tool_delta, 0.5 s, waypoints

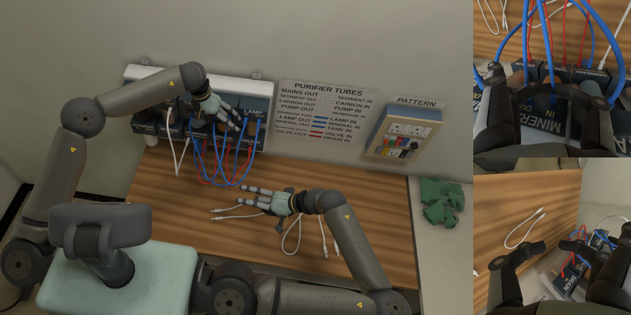R 91 1079 530, -67 70 25, -70 -70 12, 18, tips 0 -19 129, 23 102 129, 0 17 130, -23 103 129. L -57 949 785, 24 97 4, -95 23 21, 0, tips 0 12 129, 23 -84 143, 0 -6 130, -23 -78 145. Base. Camera 1329, 1 83 56, 100 -2 0

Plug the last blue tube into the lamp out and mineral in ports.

R499500500500500500501t500501500i500500500m500500500r500500500 L484501499500500500499t500479484i500496498m500530473r500500500 B500500500
